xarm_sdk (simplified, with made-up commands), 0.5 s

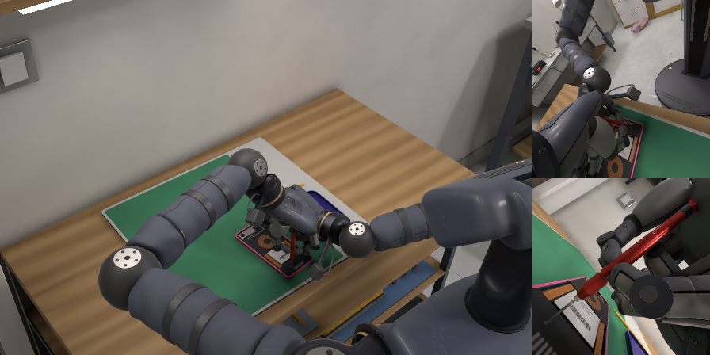R 608 68 836, 73 24 -64, 46 51 73, 0, tips 35 65 102, 20 42 63, 5 40 64, -10 38 59, -22 37 55. L 467 72 852, -1 6 -100, 41 91 5, 0, tips 17 -34 107, 19 -54 108, 7 -45 63, -10 -43 56, -22 -42 51. Base. Camera -283 470 1796, 69 -31 -66, -39 -92 2
right.set_servo_cartesian([608.3, 68.0, 835.9, 131.3, 15.3, 121.3])
right.set_gripper_position(0)
right.move_thumb(34.6, 65.1, 102.2)
right.move_index(20.1, 42.3, 63.3)
right.move_middle(5.4, 40.3, 64.3)
right.move_ring(-9.7, 38.0, 58.8)
right.move_little(-22.0, 37.3, 54.5)
left.set_servo_cartesian([467.1, 72.0, 852.4, 176.9, -2.0, 155.9])
left.set_gripper_position(2)
left.move_thumb(17.3, -33.9, 106.7)
left.move_index(18.9, -53.7, 108.3)
left.move_middle(6.6, -44.5, 63.4)
left.move_ring(-9.9, -43.0, 56.3)
left.move_little(-22.3, -41.5, 50.9)
base.move(0.0, 0.0, 0.0)

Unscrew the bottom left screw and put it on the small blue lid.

right.set_servo_cartesian([608.3, 68.1, 836.0, 131.3, 15.3, 121.3])
right.move_thumb(34.5, 65.2, 102.2)
right.move_index(20.2, 41.8, 64.0)
right.move_middle(5.4, 40.0, 64.2)
right.move_ring(-9.7, 38.0, 58.7)
right.move_little(-21.7, 37.4, 54.7)
left.set_servo_cartesian([469.1, 72.6, 851.7, 176.9, -2.0, 155.9])
left.set_gripper_position(0)
left.move_thumb(17.3, -38.3, 103.8)
left.move_index(20.2, -47.5, 104.4)
left.move_middle(6.6, -44.6, 63.8)
left.move_ring(-9.9, -43.0, 56.6)
left.move_little(-21.7, -41.6, 51.7)
